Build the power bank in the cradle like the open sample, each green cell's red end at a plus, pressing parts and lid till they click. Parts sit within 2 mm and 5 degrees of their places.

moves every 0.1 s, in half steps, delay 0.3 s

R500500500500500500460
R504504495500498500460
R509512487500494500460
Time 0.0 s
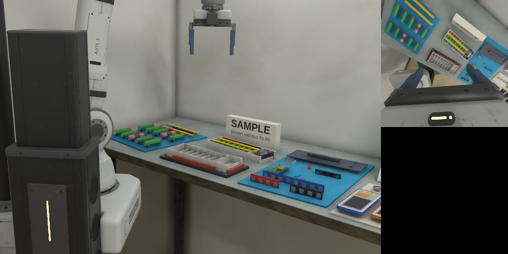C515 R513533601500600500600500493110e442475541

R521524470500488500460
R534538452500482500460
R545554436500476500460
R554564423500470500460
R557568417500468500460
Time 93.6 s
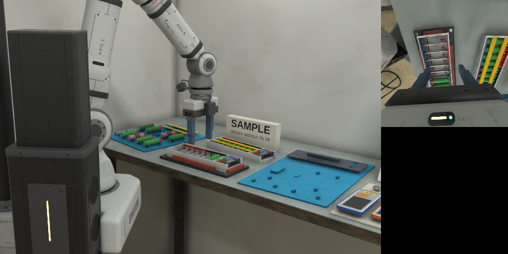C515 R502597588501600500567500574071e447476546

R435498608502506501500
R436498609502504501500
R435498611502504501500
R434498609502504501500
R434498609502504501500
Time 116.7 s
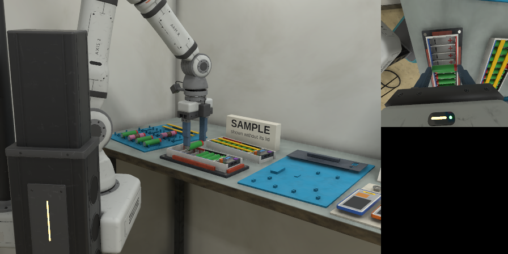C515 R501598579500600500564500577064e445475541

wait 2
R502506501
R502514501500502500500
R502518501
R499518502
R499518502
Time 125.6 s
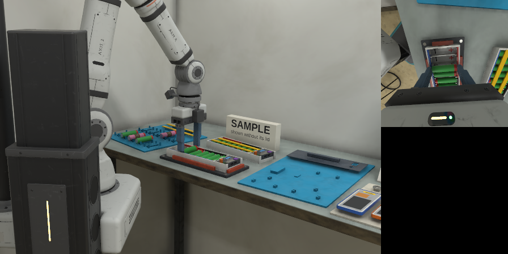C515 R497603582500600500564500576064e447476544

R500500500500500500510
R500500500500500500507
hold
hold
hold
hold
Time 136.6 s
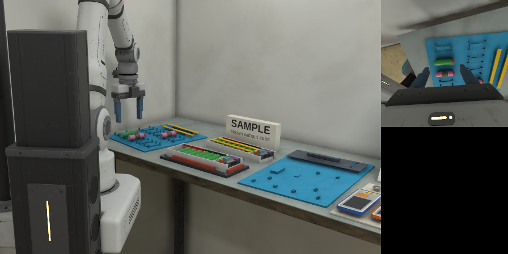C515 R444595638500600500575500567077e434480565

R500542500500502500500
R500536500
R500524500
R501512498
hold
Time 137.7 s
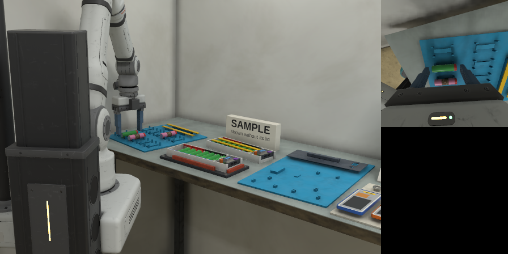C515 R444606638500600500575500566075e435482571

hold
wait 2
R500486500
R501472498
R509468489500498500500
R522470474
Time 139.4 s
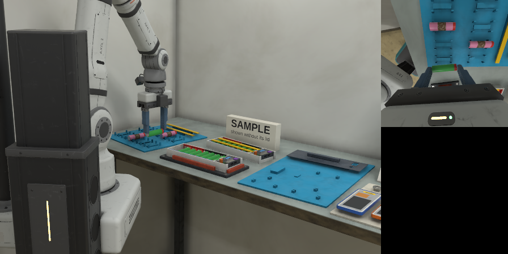C515 R473597606500600501568500573064e439475545

R534506464
R519512482
R507510492
hold
hold
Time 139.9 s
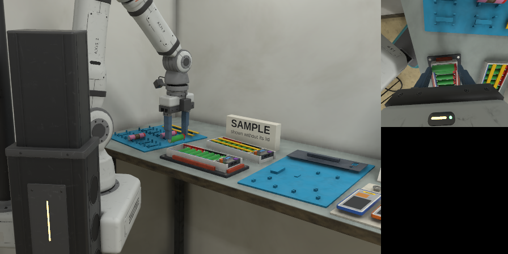C515 R488597590500600501565499576064e440475541

hold
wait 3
R502506501
R502514501
R500518500
R498518499
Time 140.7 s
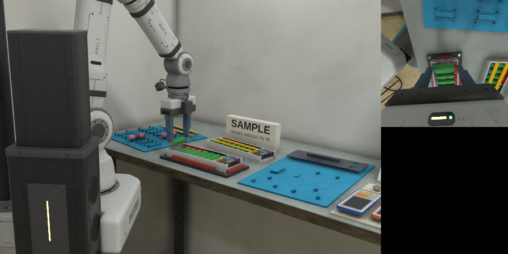C515 R489598590500600501565499576064e441475542

R501516498
R500514500
R500508500
hold
hold
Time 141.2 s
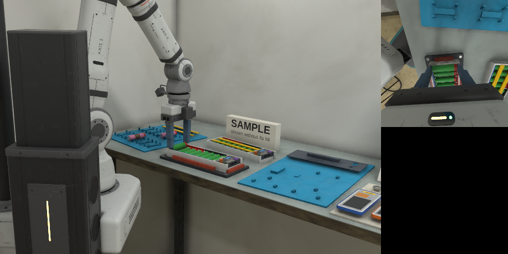C515 R489603590500600500565500576064e444476545

hold
R500500500500500500510
R500500500500500500507
hold
hold
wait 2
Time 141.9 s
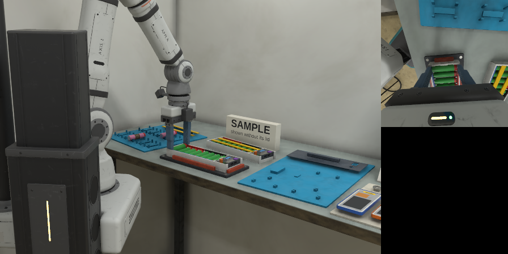C515 R489603590500600500565499576071e444476545

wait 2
R500488500
R500476503
R500470516
R499474531499502502460
R498486557499504502460
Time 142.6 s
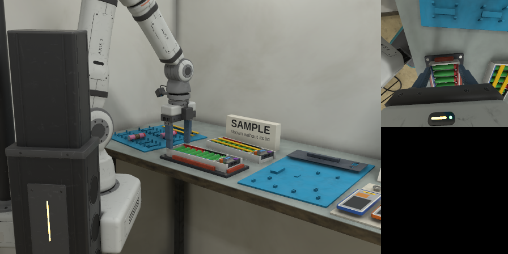C515 R489601590500600501565499576071e443476544

R497498580500504500460
R495502600500506500460
R496500614500508500468
R497500619500508500500
R495502621502508501500
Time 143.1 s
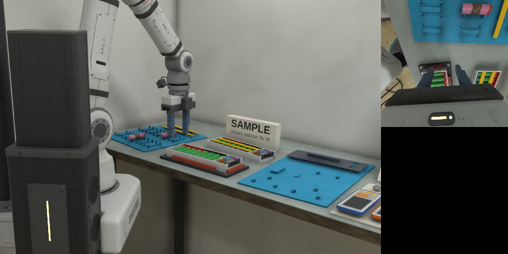C515 R488597607500600500567500574045e446477552

R495502621503506500500
R497500619501506498500
R497500606500506500500
R497500588502506501500
R497500561
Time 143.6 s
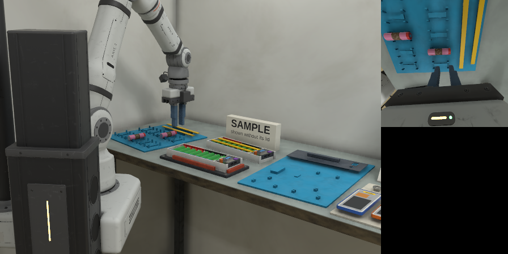C515 R487597640501600499572500569022e452485573

R498500536503502500500
R501500517
R500500506
R500500500500500500500
hold
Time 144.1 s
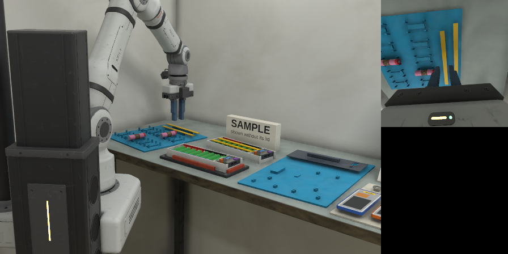C515 R486598655500600500575500567022e453491582

hold
R500498500
hold
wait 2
R500510500
R498524499
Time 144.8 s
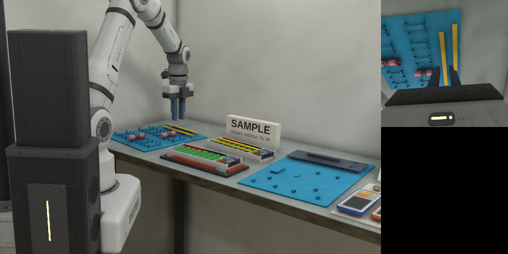C515 R486598655500600500575500567022e453491582

R498536499500502500500
R498540499
R500536500
R500526500
R500512500
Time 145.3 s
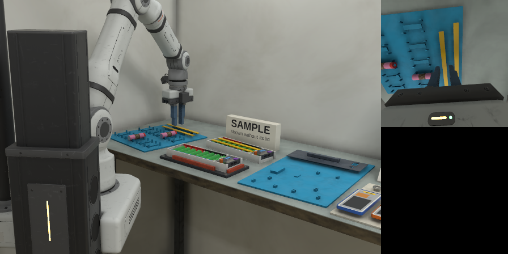C515 R486605655500600500575500566022e454493585

hold
hold
R500500500500500500478
hold
hold
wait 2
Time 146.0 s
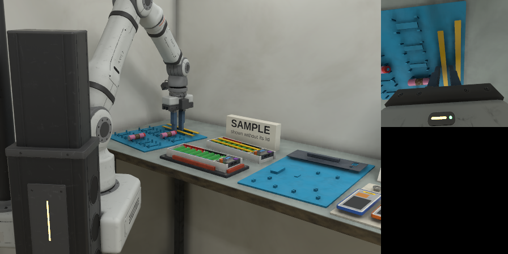C515 R486608655500600500575500566022e455494587

hold
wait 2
R500486500
R501472496
R502468480
R507474461500498500500
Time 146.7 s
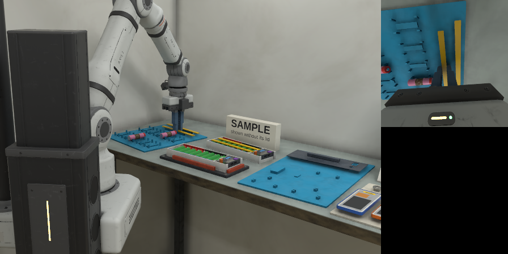C515 R486608655500600500575500566011e455494586

R513484434500496500500
R518490407500494500500
R519492387500494500500
R522492378500494500500
R523492374497494500500
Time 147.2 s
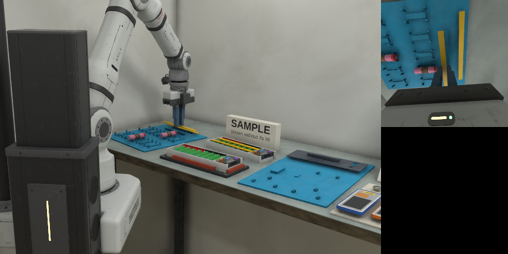C515 R488602644500600500574500568011e454487575

R524494372497494500500
R524494372498492499500
R523492374498492499500
R521492375498494499500
R523494379497494500500
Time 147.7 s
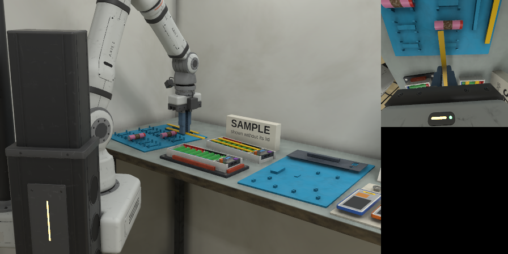C515 R494600610500600501570500572011e450479554

R520494395497494500500
R516496418498496499500
R509504450498498499500
R507512474
R505510491
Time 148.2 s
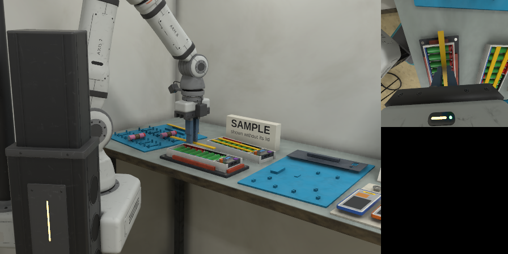C515 R500598579500600501565499576011e444475540

hold
hold
hold
R500500500
hold
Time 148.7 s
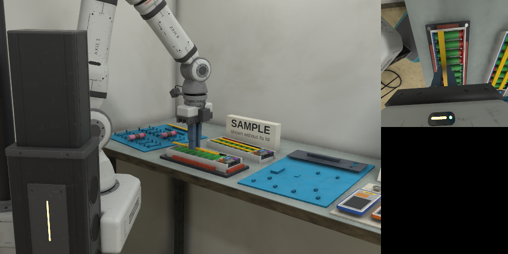C515 R501600574500600500565500576011e445475540

hold
R500510500
R500520500
R500522500
R498518499
R500510500
hold
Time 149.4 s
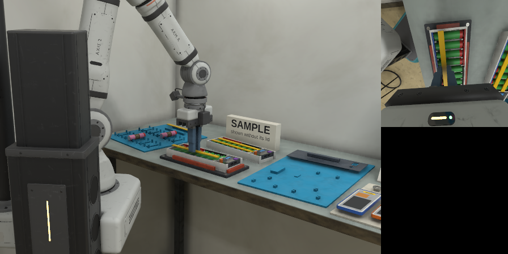C515 R501603574500600500565500576011e447476542

hold
R500508500
R500510500
R500514500
R500516500
R500516500
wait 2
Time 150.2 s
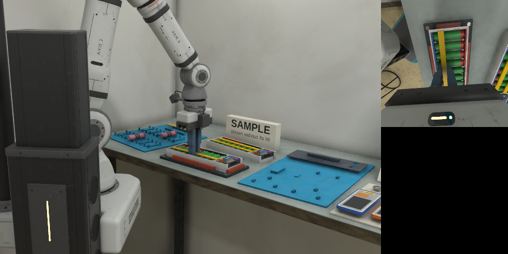C515 R501604574501600500565499576011e448476542

R500510500
R500506500
R500504500
R500502500499498502510
R500502500499498502503
R500502500500500500500
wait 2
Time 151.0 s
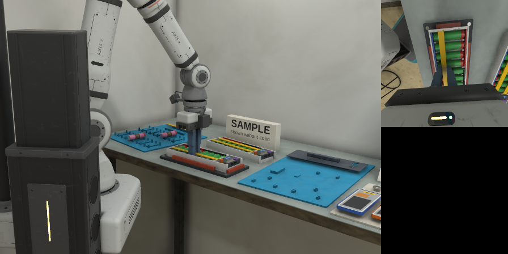C515 R501604574500600500564500577015e448476542

hold
hold
hold
R500490500
R499478502
R498472514
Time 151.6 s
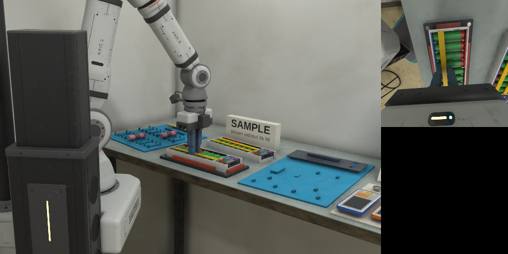C515 R501605574500600500564500576014e448476542

R498474530500502500508
R495484554
R492494576500504500500
R489500597500504500500
R488500611502504501500
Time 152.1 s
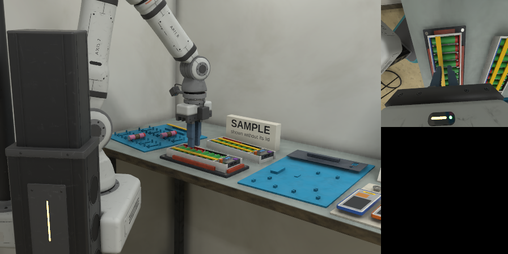C515 R500599581500600500565500576018e445476542

R485498617502506501500
R485498620500506500500
R485498620500506500500
R488500620503506500500
R487500619503506500500
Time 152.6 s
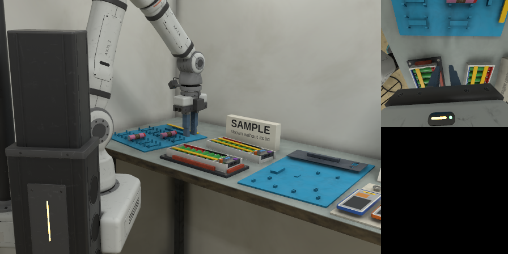C515 R497598610500600499569500573022e451479556

R487500619502504501500
R487500619502504501500
R488500617502506501500
R488498604
R489500586501504498500
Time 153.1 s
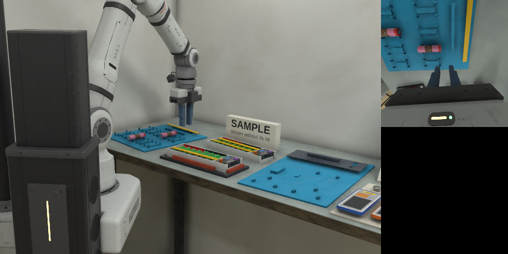C515 R493598643500600499572500569022e455488576

R494500559
R495498536
R500498516
hold
R500500500
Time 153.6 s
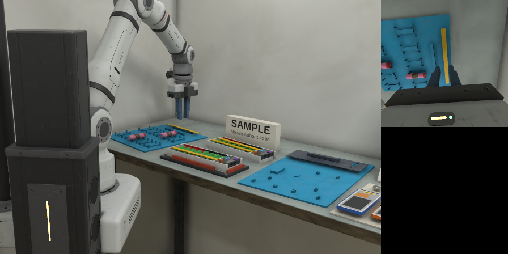C515 R490598663500600499574500567022e456496588

hold
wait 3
R500510500500502500500
R498524499
R498536499
R500540500
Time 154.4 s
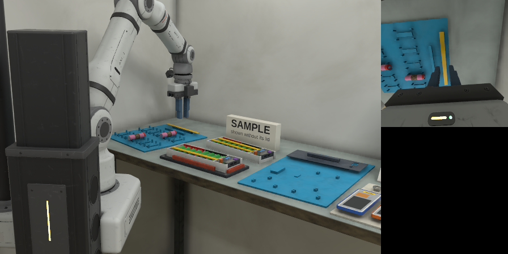C515 R490598664500600500575500567022e456496589

R500534500
R498524499
R498512499
hold
hold
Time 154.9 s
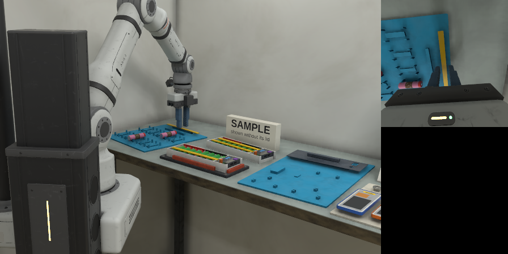C515 R490608664500600500575500566022e458499592

R500498500500500500478
hold
hold
hold
hold
hold
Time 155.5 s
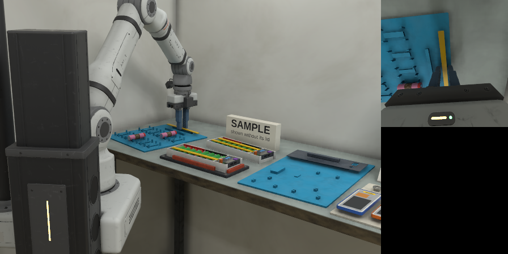C515 R490608664500600500575500566012e458499592

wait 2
R500488500
R501476498
R505470486
R506474468500498500500
R509482447
